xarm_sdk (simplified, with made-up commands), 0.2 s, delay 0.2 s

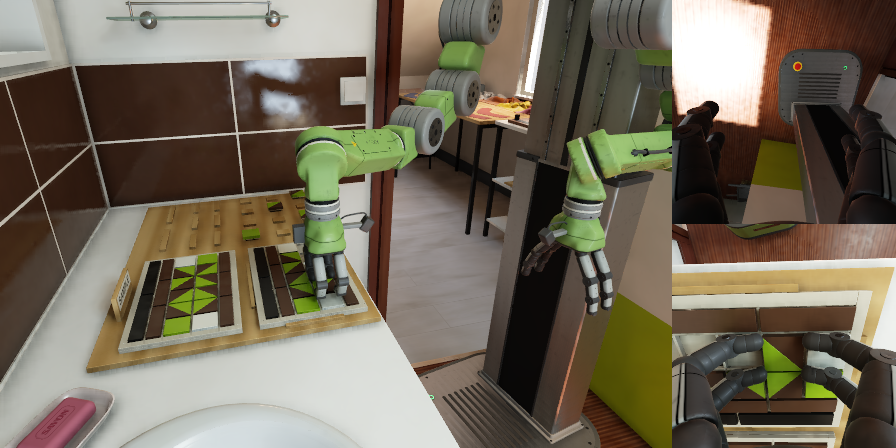R 552 35 24, -1 -1 -100, 17 99 -2, 34, tips 18 -26 130, 18 24 130, -18 24 130, -18 -25 130. L 126 200 6, 0 0 -100, 0 -100 0, 126, tips 18 74 147, 18 -74 147, -18 -74 147, -18 74 147. Base. Camera 804 660 456, -37 -83 -41, -91 41 -2
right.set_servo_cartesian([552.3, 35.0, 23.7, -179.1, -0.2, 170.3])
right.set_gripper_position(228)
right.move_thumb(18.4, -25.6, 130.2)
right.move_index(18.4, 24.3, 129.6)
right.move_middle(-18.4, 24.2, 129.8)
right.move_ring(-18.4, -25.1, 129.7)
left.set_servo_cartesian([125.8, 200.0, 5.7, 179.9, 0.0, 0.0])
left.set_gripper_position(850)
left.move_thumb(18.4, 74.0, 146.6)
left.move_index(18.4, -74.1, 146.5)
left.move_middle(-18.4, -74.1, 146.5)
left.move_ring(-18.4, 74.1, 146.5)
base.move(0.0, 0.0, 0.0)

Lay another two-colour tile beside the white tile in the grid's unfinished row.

right.set_servo_cartesian([552.5, 35.0, 23.9, -179.1, -0.1, 170.3])
right.set_gripper_position(250)
right.move_thumb(18.4, -27.7, 130.2)
right.move_index(18.4, 26.2, 129.6)
right.move_middle(-18.4, 26.2, 129.9)
right.move_ring(-18.4, -27.1, 129.8)
left.set_servo_cartesian([125.8, 199.8, 5.7, 180.0, 0.0, 0.0])
base.move(0.1, -0.1, 0.0)
